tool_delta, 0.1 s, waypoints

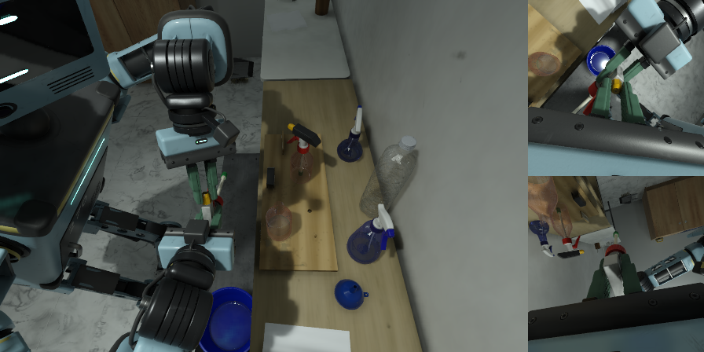R -122 460 249, 2 43 90, -100 -4 4, 16. L -122 401 255, -2 91 -42, -86 -23 -46, 16. Base. Camera 720, -4 81 58, 100 5 0

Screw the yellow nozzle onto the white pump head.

R498500500500500500484 L500500503500500573484 B500500500
